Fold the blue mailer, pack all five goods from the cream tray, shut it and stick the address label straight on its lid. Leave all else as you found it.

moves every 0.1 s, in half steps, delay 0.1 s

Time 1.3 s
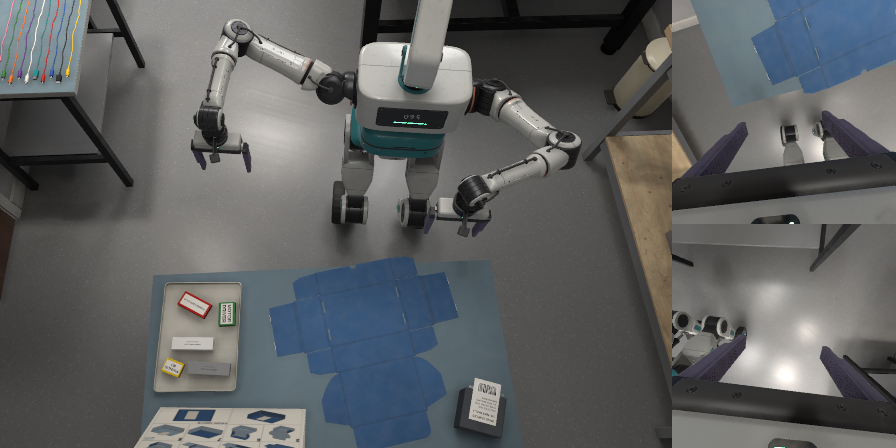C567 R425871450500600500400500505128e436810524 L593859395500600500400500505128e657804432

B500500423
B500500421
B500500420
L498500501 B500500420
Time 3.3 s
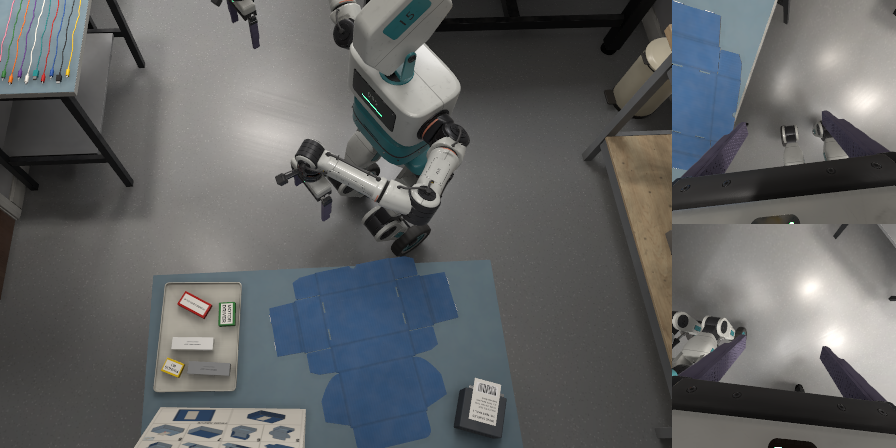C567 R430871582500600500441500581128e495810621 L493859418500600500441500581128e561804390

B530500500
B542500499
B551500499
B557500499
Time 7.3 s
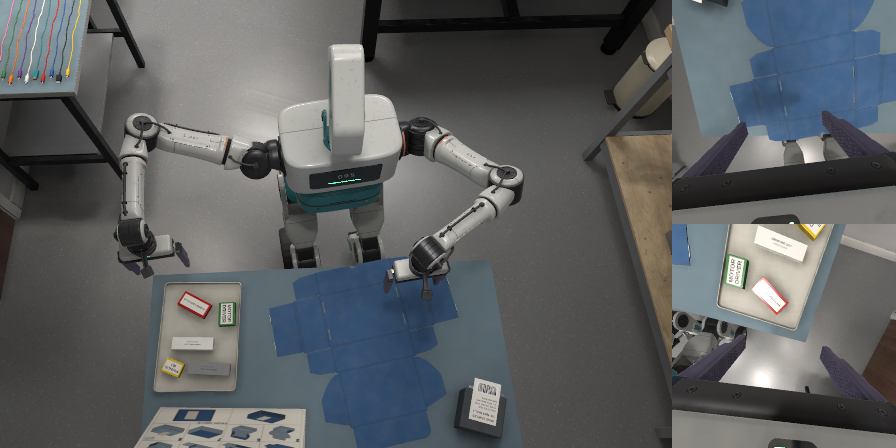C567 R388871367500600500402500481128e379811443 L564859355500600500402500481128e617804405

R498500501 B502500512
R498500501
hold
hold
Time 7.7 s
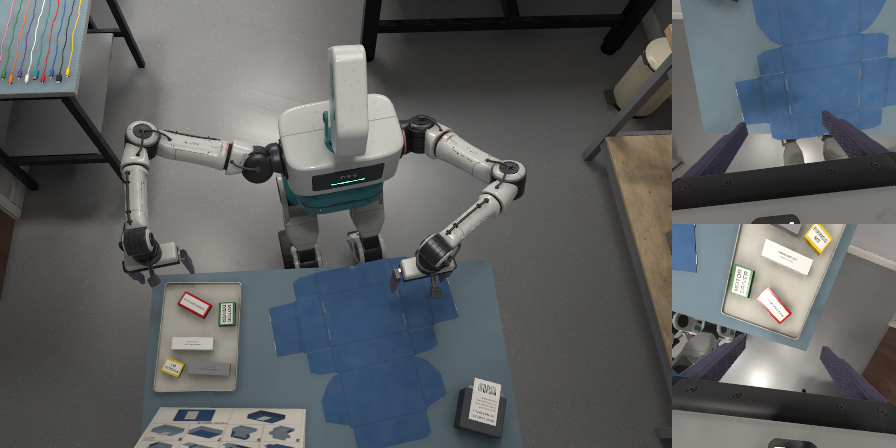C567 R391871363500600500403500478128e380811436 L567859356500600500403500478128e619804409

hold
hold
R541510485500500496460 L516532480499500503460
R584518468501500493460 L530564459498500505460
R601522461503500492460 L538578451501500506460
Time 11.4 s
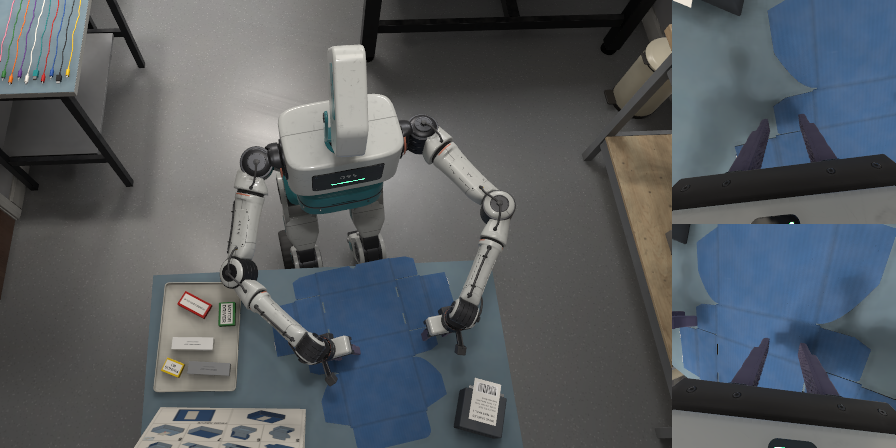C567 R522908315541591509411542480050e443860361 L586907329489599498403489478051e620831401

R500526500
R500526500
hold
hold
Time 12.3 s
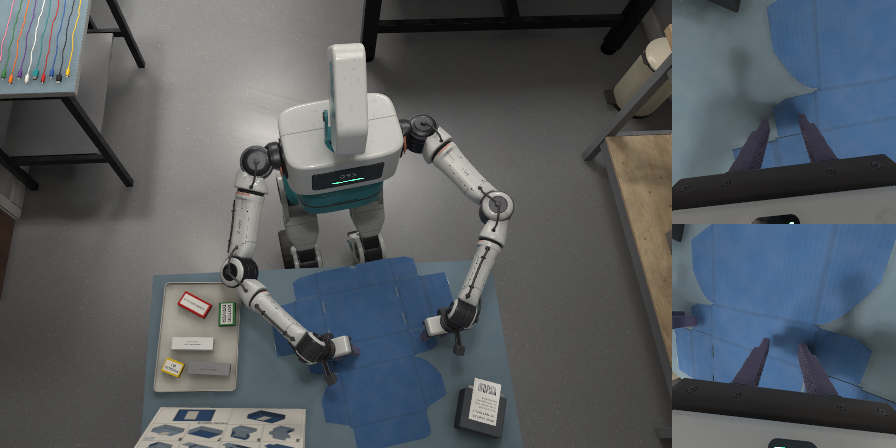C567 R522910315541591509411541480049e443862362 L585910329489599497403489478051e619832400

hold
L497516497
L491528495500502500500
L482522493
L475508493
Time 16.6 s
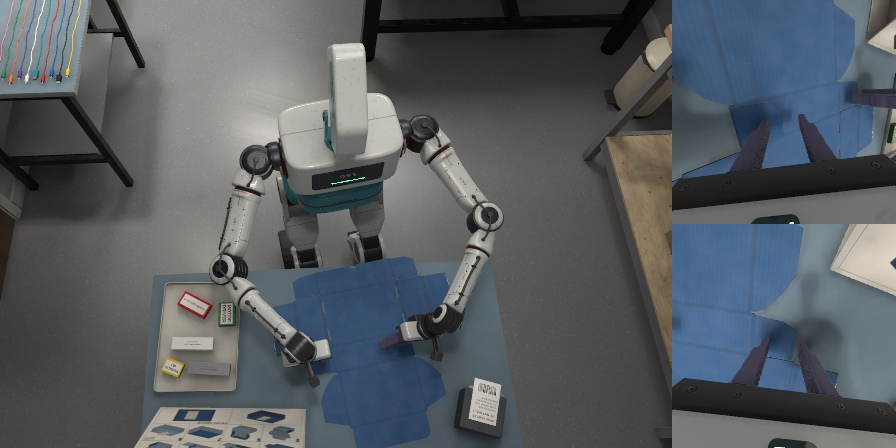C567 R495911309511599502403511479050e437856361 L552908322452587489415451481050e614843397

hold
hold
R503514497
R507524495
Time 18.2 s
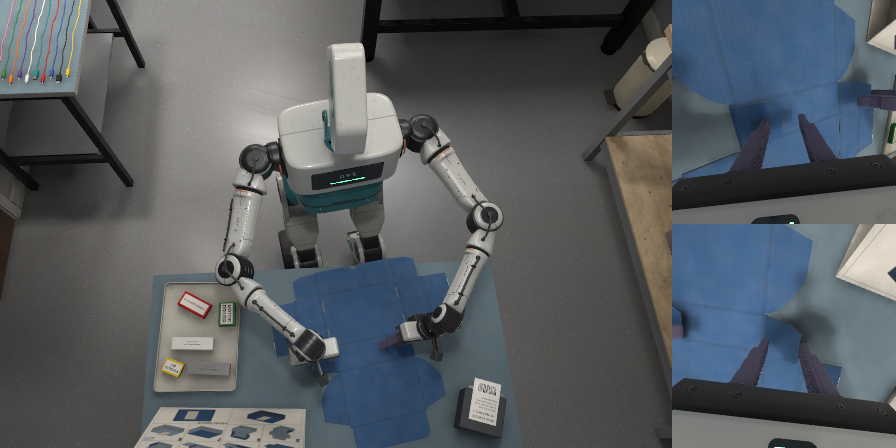C567 R501903310509600502403509479052e442851359 L552908322452587489415451481050e614843397

R556482509
R559490510
R559502510
R556512509
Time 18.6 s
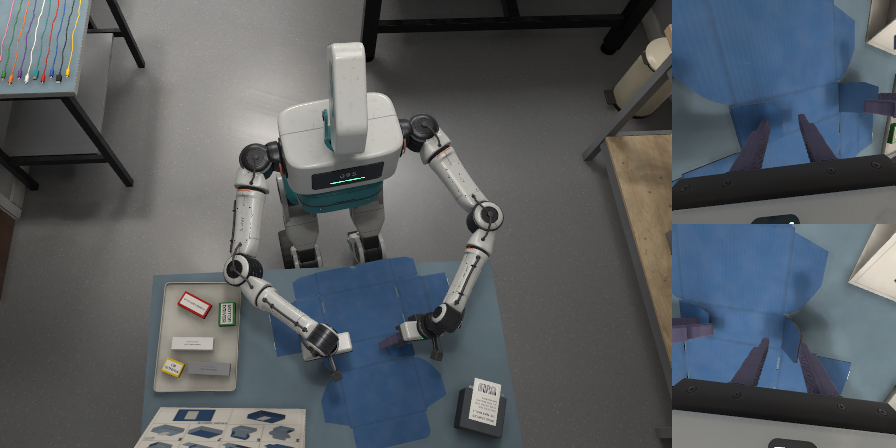C567 R510895312509600502403509479051e449848358 L552908322452587489415451481050e614843397

R551520508
R549530507
R546542506 L497524499
R541554504
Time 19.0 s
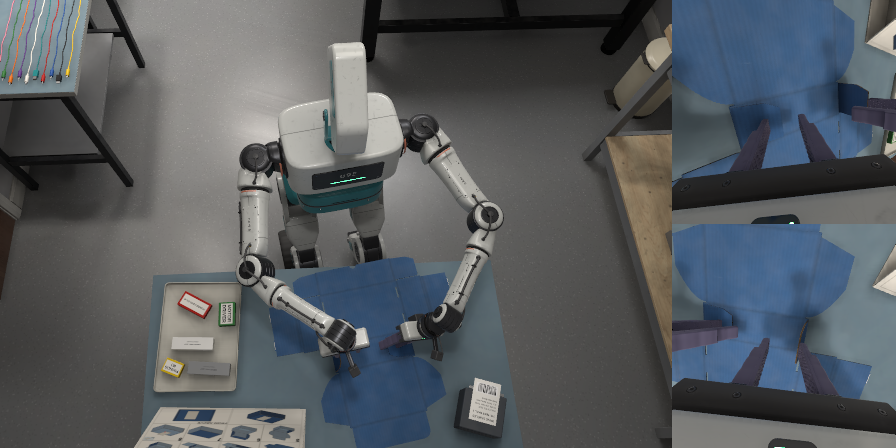C567 R521895315510599502403510478049e457847357 L552908322452587489415451481049e614843397

R527564502
R527552502 L497518499
R518550501 L503488501e509486505
R508542499e499512503 L507454506501500502460
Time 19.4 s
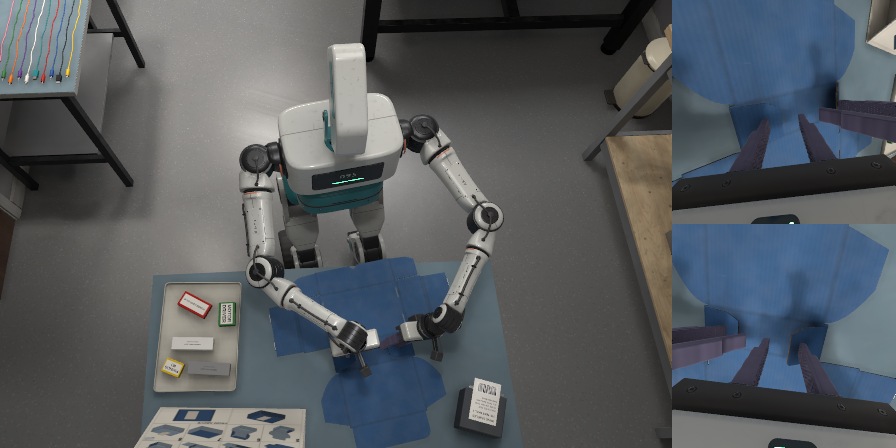C567 R528905316510599503403511479050e463852359 L552908322452587489415451481050e614843397

R489506496 L502422521499500503460
R473470494500500500490 L489416541497500503460
R463466490504500505500 L467454560499500507500
R459472485507500510500 L447492569499502509460
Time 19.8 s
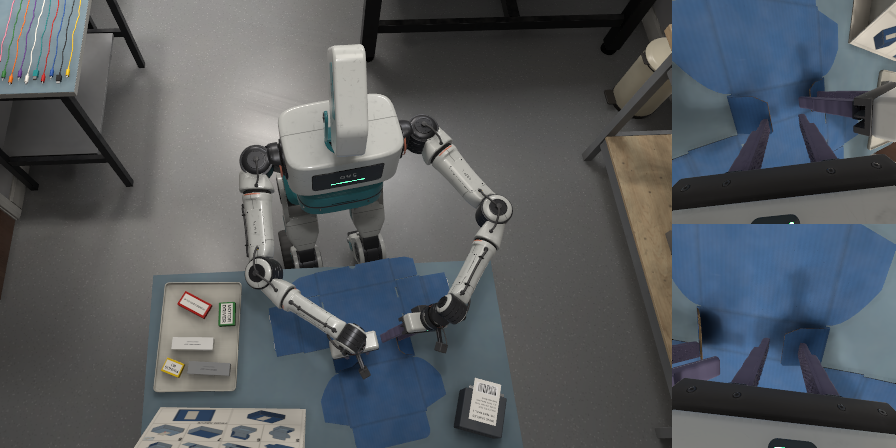C567 R527907315511599503403511479050e461852359 L551894326451586488416450481047e620835401

R455480482508500514500 L435516567499502509475
R454484483511498515481 L433526557499500509500
R452486484509498511500 L434536544501500508500e497512497
R454490485506500508500 L435544530501502506500e486516488
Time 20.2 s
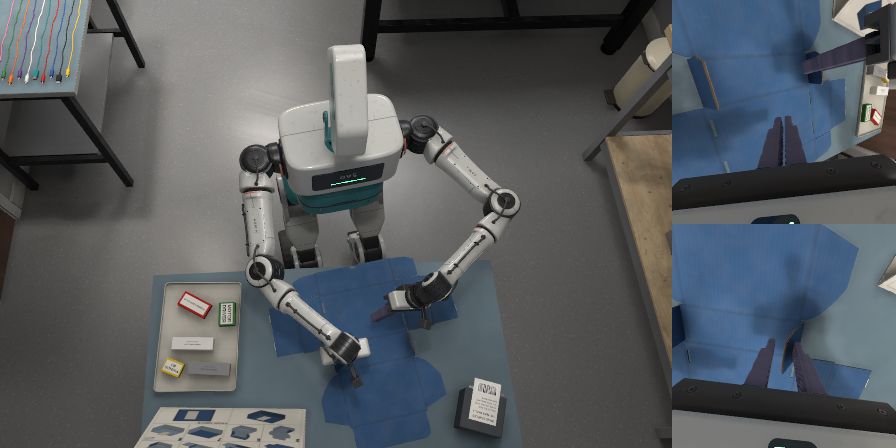C567 R518903312503600508402504479031e464846358 L540895339446583487418445482005e625837405

R470496491 L434544524
R490500498499500503500 L440542521499500503500
L464526513
L489508505
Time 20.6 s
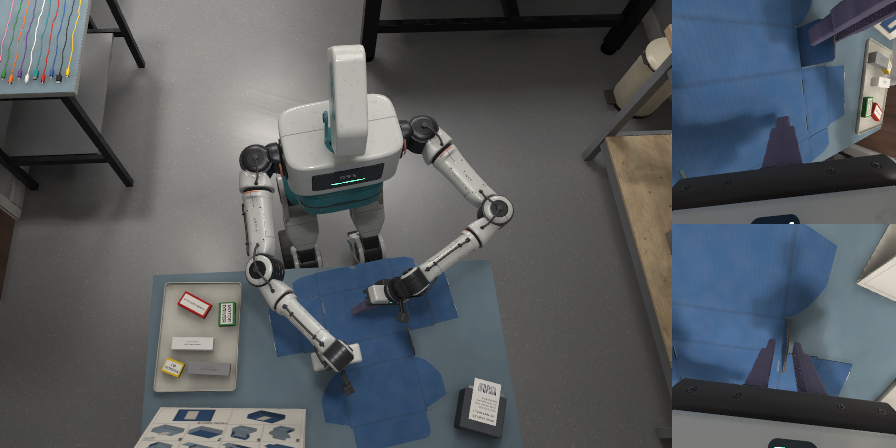C567 R510901310498599512402500478030e463844358 L524905346443581487421442483000e620841402

L498502501501500502500
hold
hold
hold
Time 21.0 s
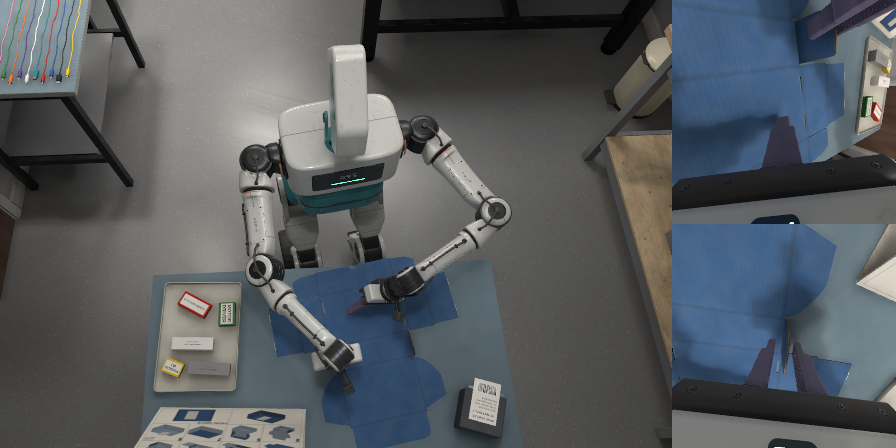C567 R510901310497599512402500478030e463844358 L522906347442581487421441482000e620842401

R501500502 L501500502
R501498502
hold
hold
hold
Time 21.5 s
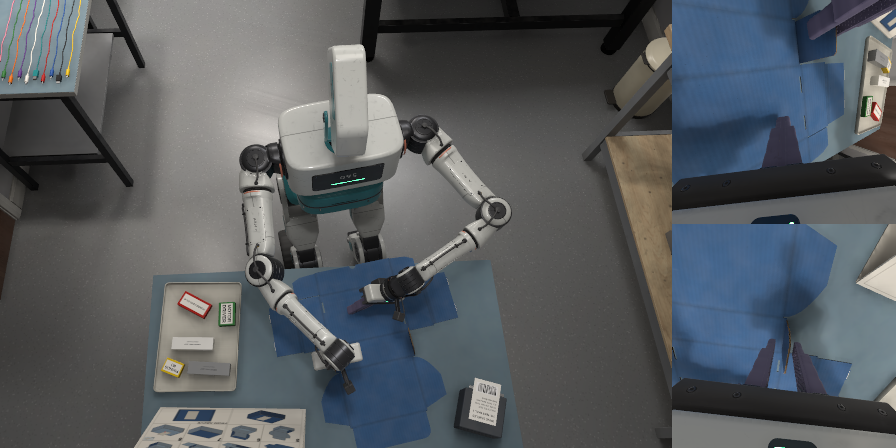C567 R511901310497599512402500478030e463844358 L522906347442581487421441482000e620842401

R499500498500500500470 L502520499
R501500497 L501542497
L501548497
L499538498
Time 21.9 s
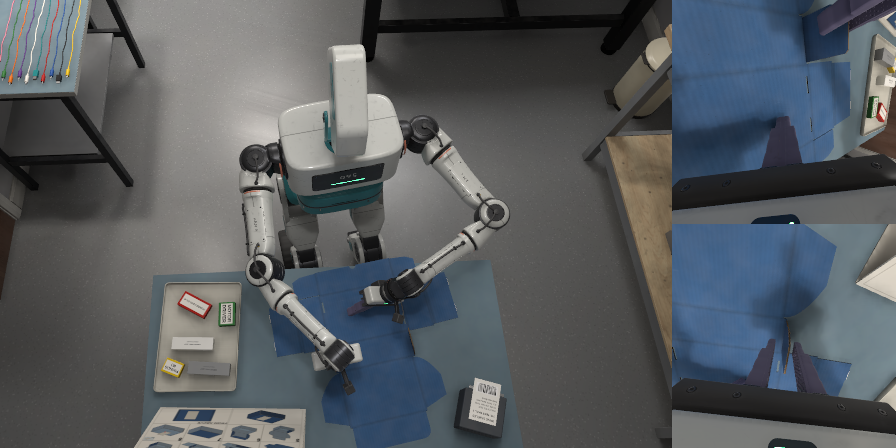C567 R511901310497599512402500478030e463844358 L523911347442581487421441482000e620844401

L502530499
R501502497499500498500
R499500503488500497500 L502528499
R498496510475500493500 L502528495
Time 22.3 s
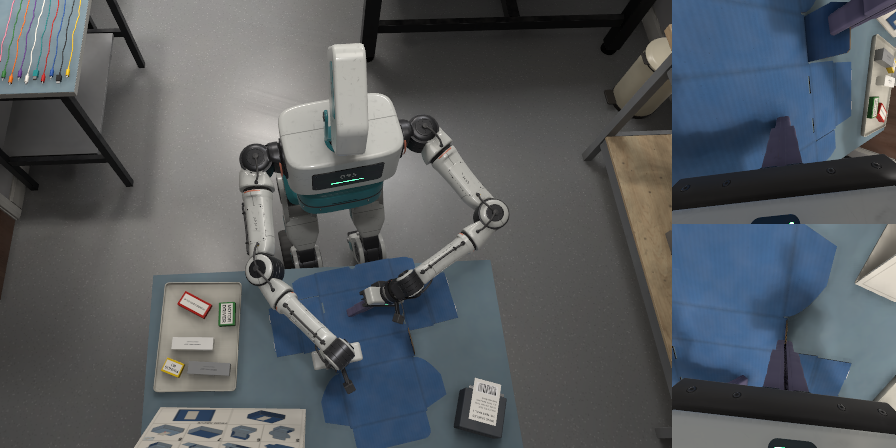C567 R510900310497599510402500478002e463844358 L522912347441580487422440483000e620846402

R497494512468500492500
R497496514468500492500
R497496514468500492500
R496498515468500492500e434512513
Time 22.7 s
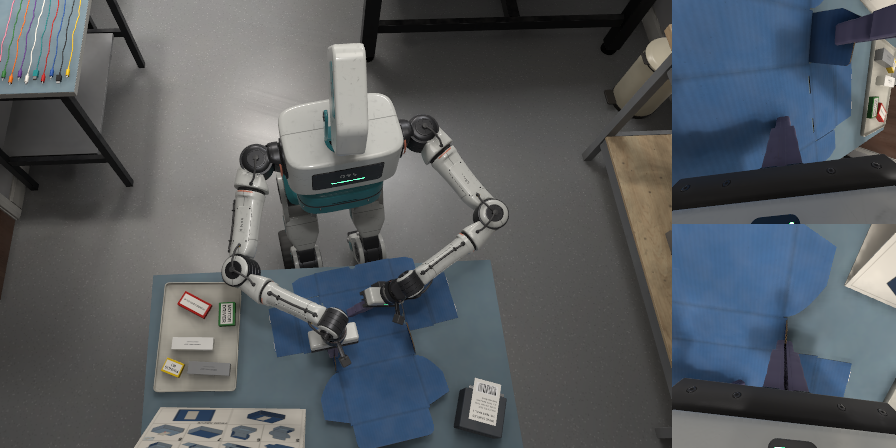C567 R510898313502599488402499478002e446850358 L522912346441580487422440483000e620847402

R496500517467500490500e441512514
R496500517468500492500
R495502519471500493500
R496506521475500493500
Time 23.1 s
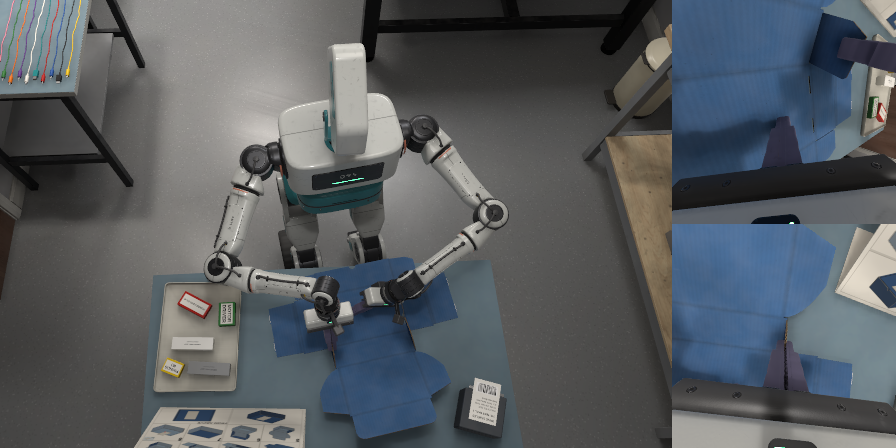C567 R509897317508592463402499478002e433853361 L522912346441580487422440483000e619847402

R494514531485500496500
R493522540
R492534547
R491546545
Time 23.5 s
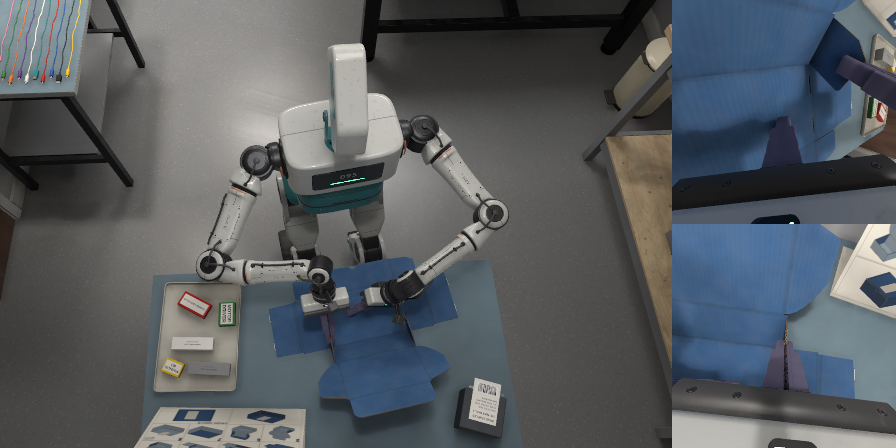C567 R507897323511584447402500479003e427857364 L522912346441580487422440483000e620847402

R492556543
R492564538 L502526495
R492568532 L501508497
R493570525 L501484502e501478497
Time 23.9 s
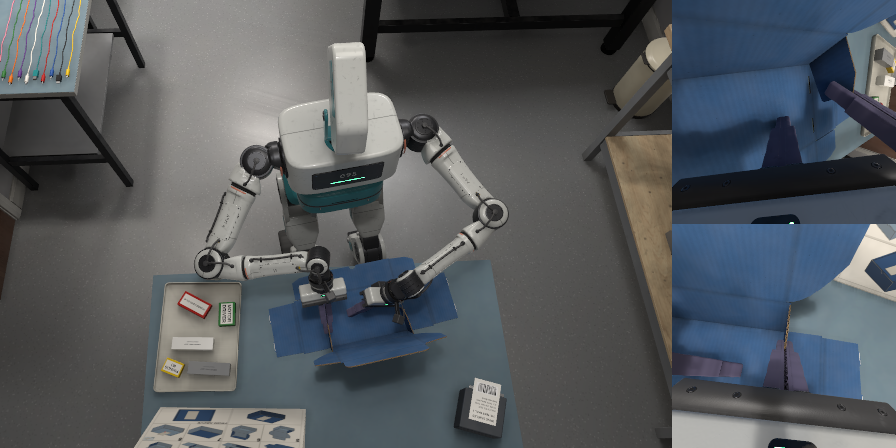C567 R506903331511584447402500479002e425860367 L522912346441580487422440483000e619847402

R497556514 L501480502
R497540508
hold
hold
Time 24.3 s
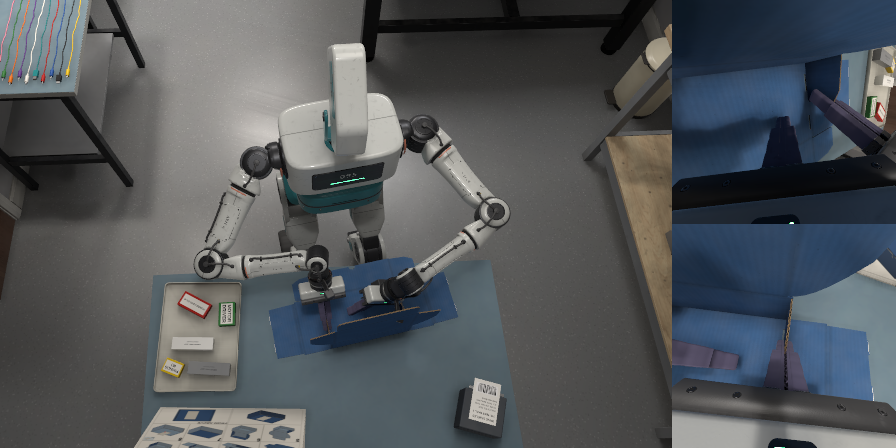C567 R505909334511584447402500479002e423863368 L523909347442581487421441482000e620844401

hold
hold
hold
L498502496
hold
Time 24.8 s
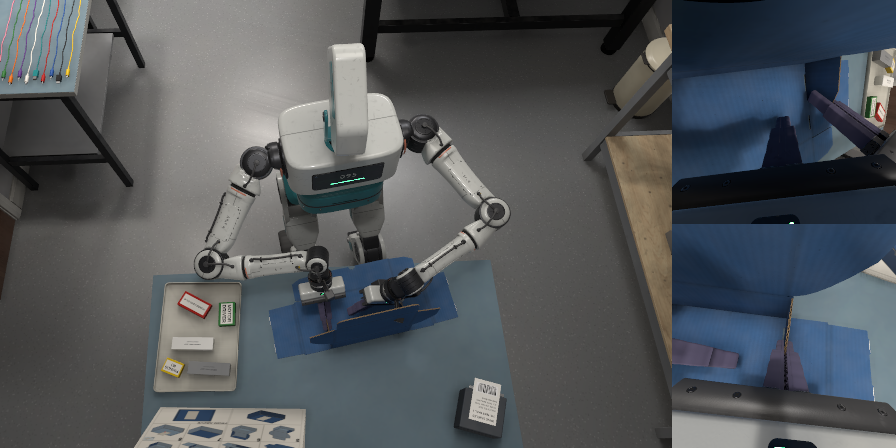C567 R505909334511585448402500479002e423863368 L523909347442581487421441482000e620843401

hold
hold
R498524496515498504507 L499490529499498498500
R498528496522498506500 L496478562497496497500
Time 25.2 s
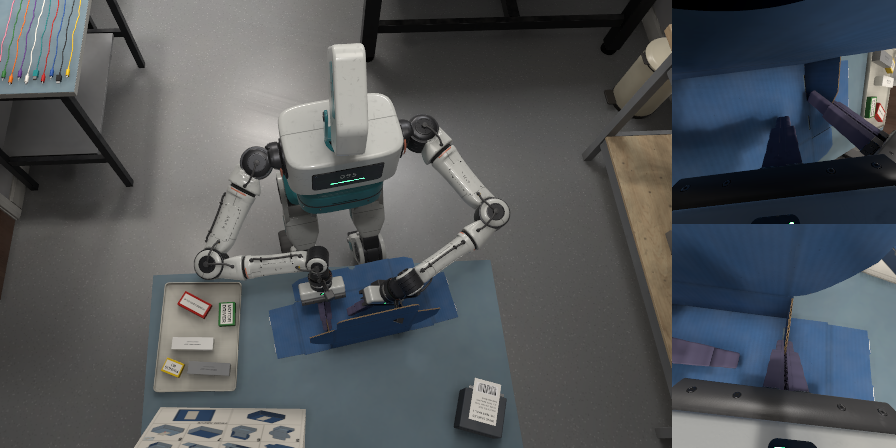C567 R505909334511585449402500479002e423863368 L522909347443581487421441482000e619844401

R497532499527500506500 L494482583495496498500
R499530498524500505500 L492496593496498500500
R498522501521500504500 L492498597496498500500e525484524
R498520501521500504500 L492500599497496497500
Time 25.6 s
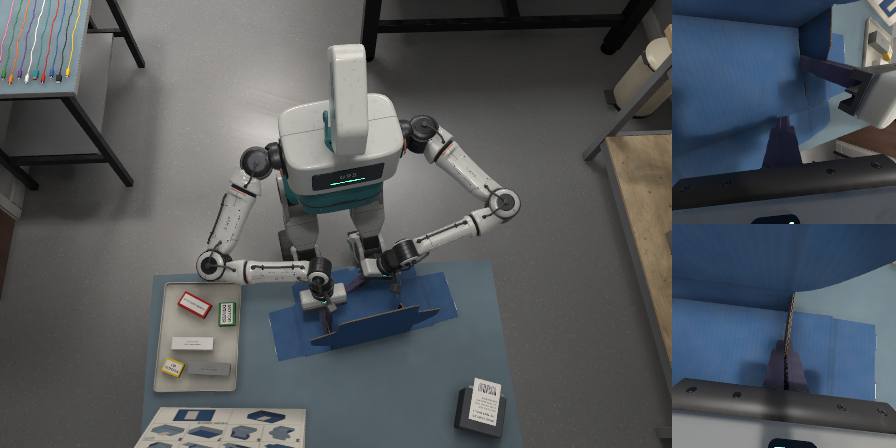C567 R505912334509592462402500478003e426862367 L521906366444581482421441483000e626839407

R500518500515500504500 L490502598497496497500
R499518498 L485508591497496497500
L474520561
L464530528
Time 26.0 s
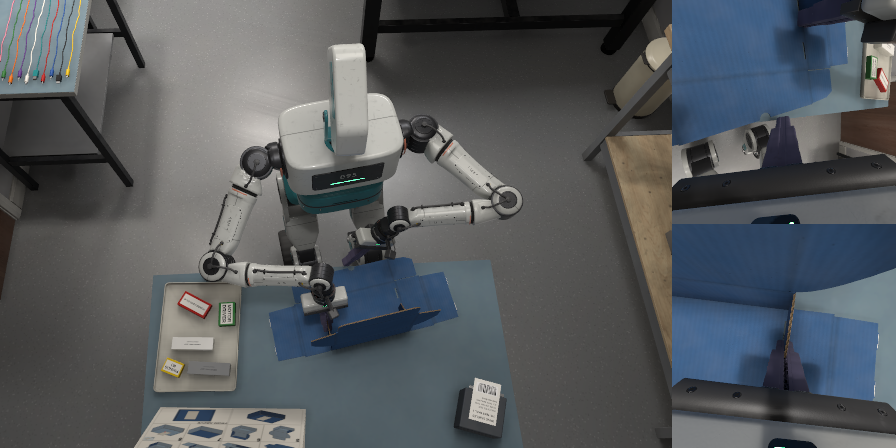C567 R505912334507594468402500478003e427862366 L518907387447581477420442482000e629840409

L475524508
L492510501
hold
hold
R499518498504500500490 L497504488500496500500
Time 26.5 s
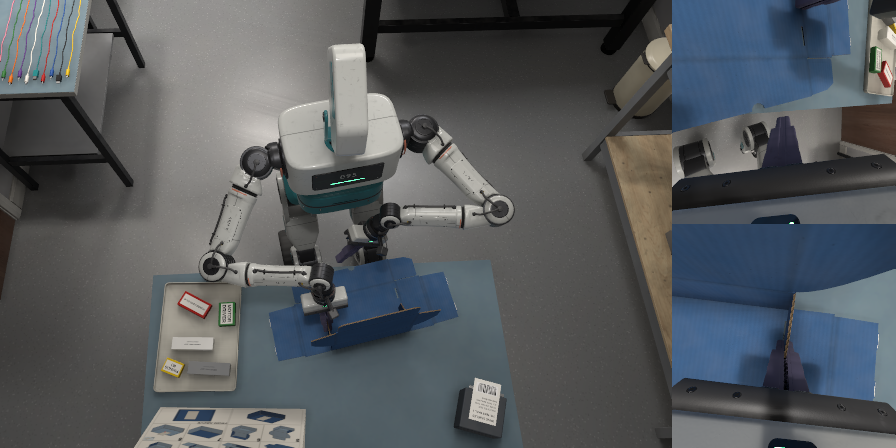C567 R505912334507595468402500478003e427862366 L513910390447581477420443482000e624845405

L494508481500494500500
R499518498506500493500 L497508484500496500500
R499518498509500485500 L502508488
R499518498510500478500 L502506490
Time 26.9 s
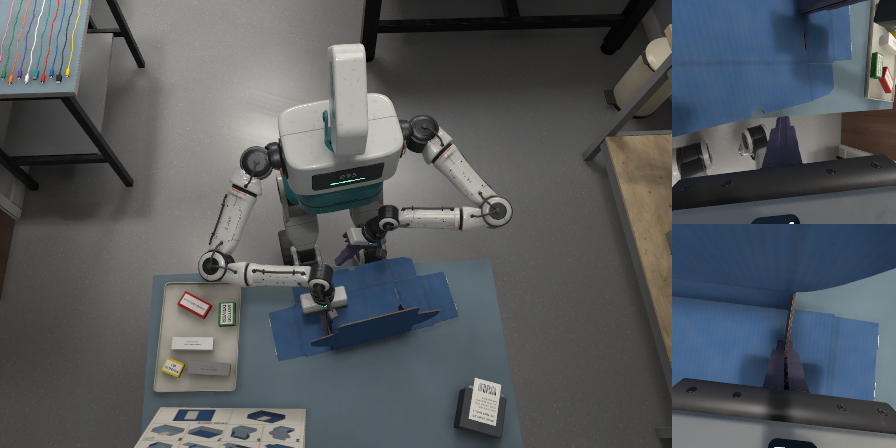C567 R505912334508595468402501478002e426862367 L513911387447581476420443480000e623847405

R499518498511500476500e452502525 L502502490
R500518500510500478500e460504524 L502500488
R500518500508500483500 L503500486
R502518499507500491500 L503498488
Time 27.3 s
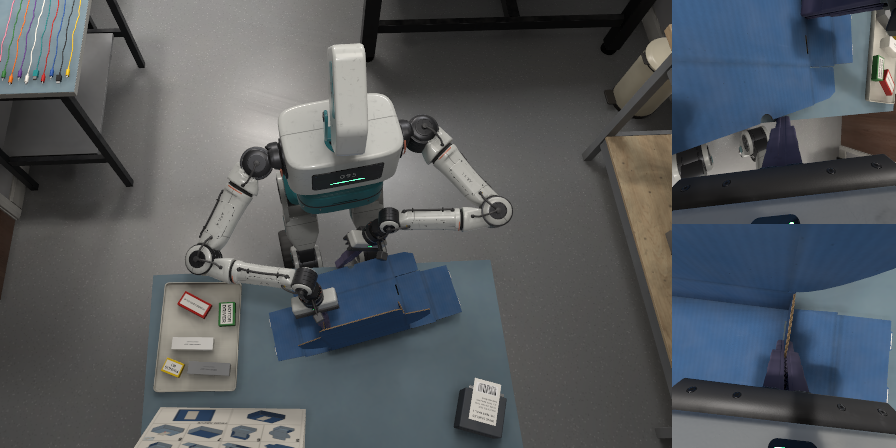C567 R505912334525593473404520478002e417862371 L513912385447581475421443480000e623846405

R502518499506500498500 L501496493
R502518499501498508500 L502494490
R502518499499498518500 L503492488e499486498
R500520500499500522500 L504486485e499482498
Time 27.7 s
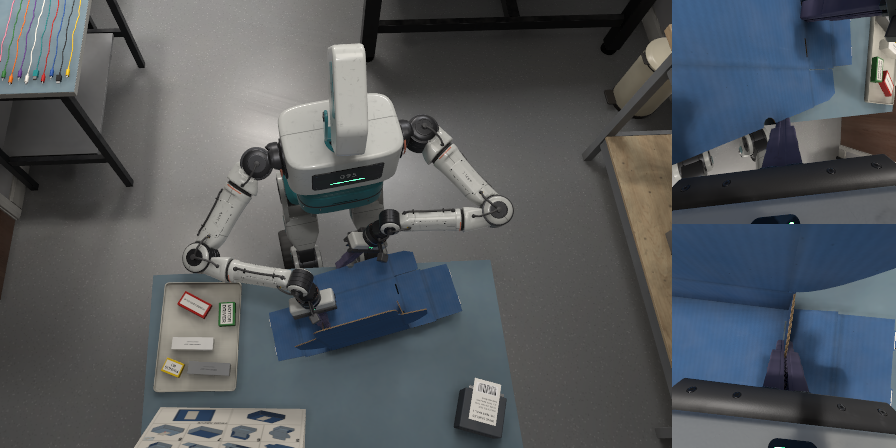C567 R505912334526593473405521479002e416863372 L513911384447582476420443480000e623845405

R500520500499498522500 L503482481e502484499
R498520501500498520500 L503476477e504480500
R496520502501498517500 L505470472
R496518502503498512500 L508468462
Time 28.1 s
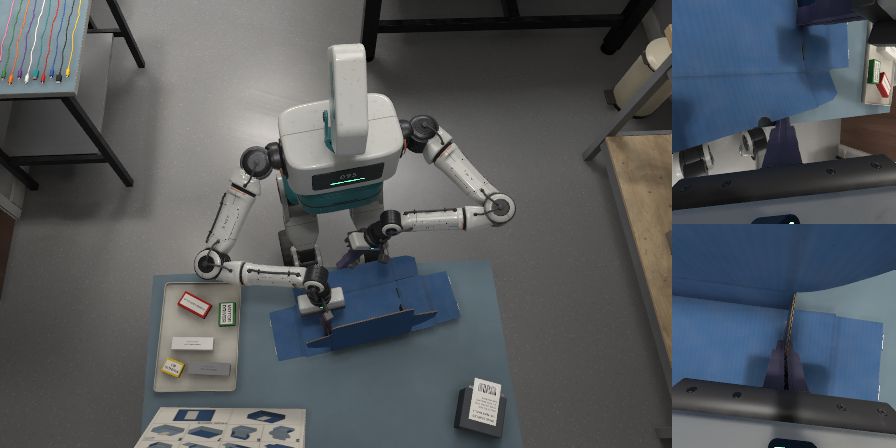C567 R506912334512594469402505479002e425862367 L514908382447582477420443480000e624842404

L510466452
L516468441501500502500
L522476434504504505500
L526484433508506508500
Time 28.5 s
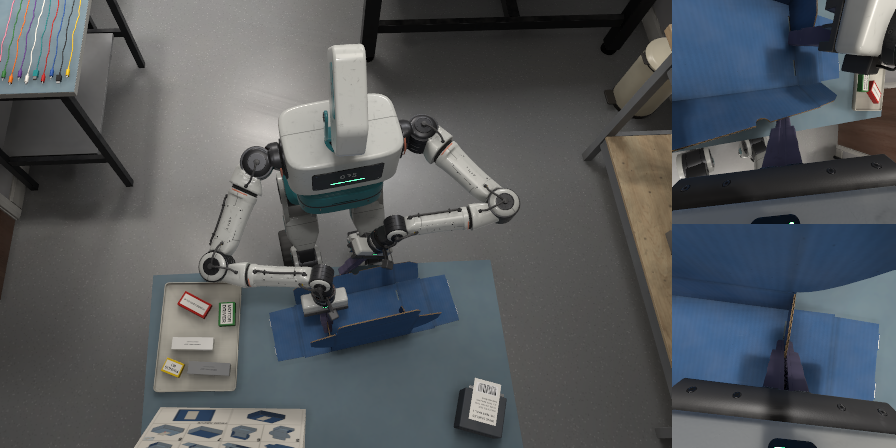C567 R506912334507594468402500479002e428861366 L516901376447582477421443480000e625836405

L526494434509506507500
L525508437506504504500
L523522442e493512494
L517530454
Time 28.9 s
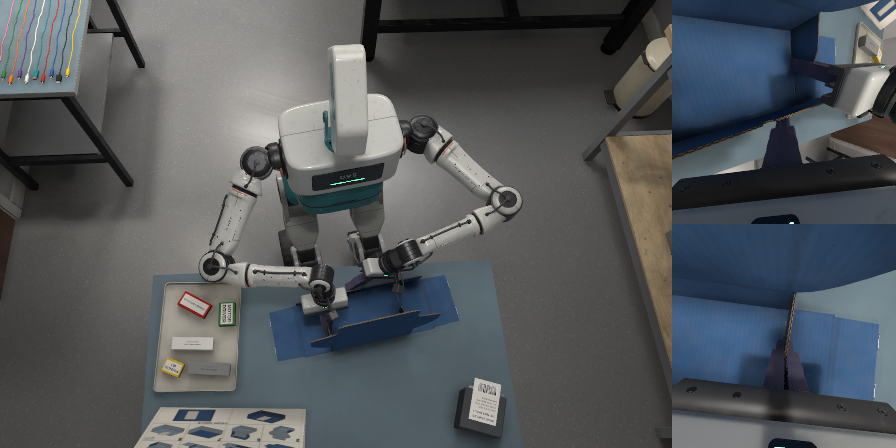C567 R506912334507594468402500479002e428861366 L521899362442580486423440480000e626838407

L511532465
L509530476
L507532482
L507536482
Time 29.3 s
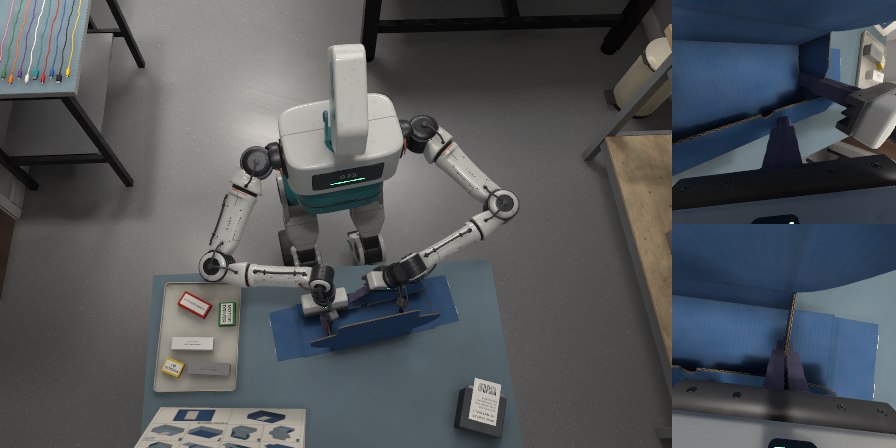C567 R506912334507594468402500479002e428861366 L523904355441579486423439481000e625840406

L510540478
L511538480
hold
hold
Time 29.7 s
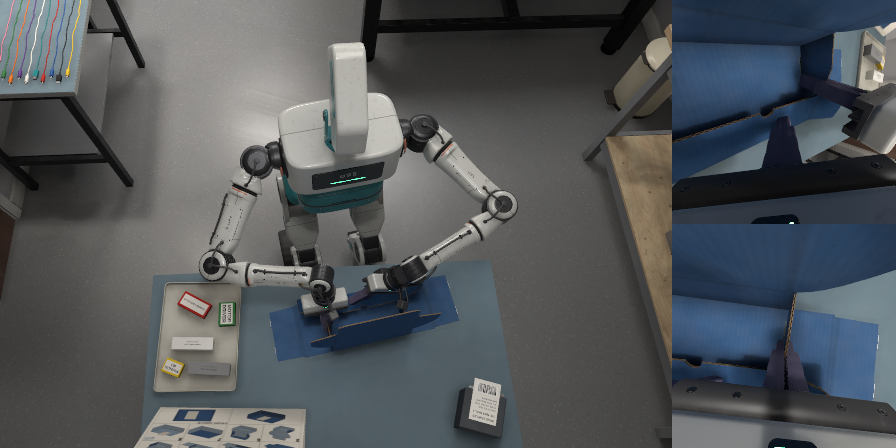C567 R506912334507594468402500479002e428861366 L523905354440578486424438481000e625842406

L510528487
L506506499
L509482516
L517466539
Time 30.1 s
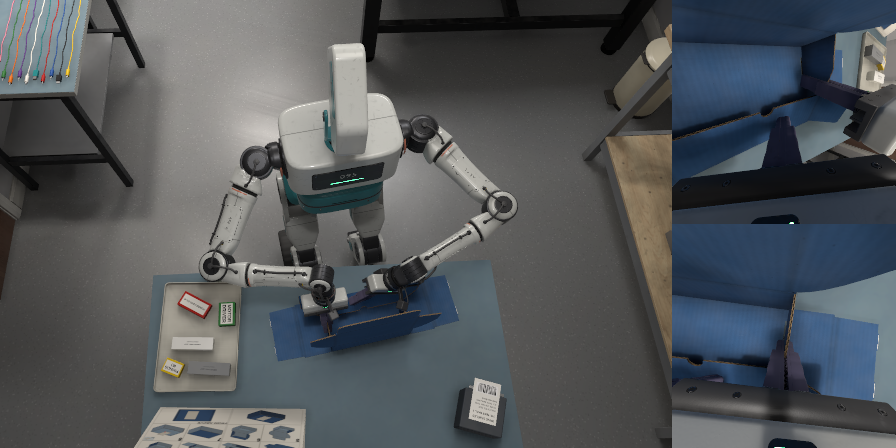C567 R506912334507594468402500479002e428861366 L524905354440579486423439481000e625842406

L530464559e539468540
L543474571e551476559
L556488576e556486574
L565502575
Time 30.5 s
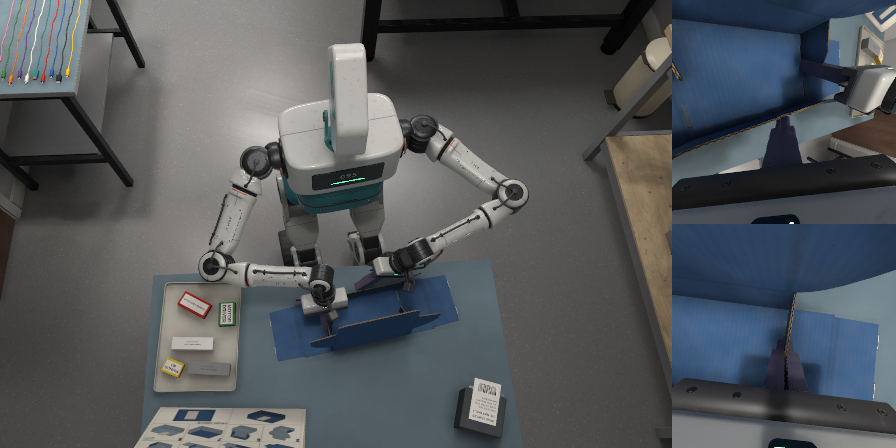C567 R506912334507594468402500479002e427861366 L528899364442580485423440480000e633836414

L569512570
R498518505 L568526562504502494500
L565534550505502487500
L562546534507500475500
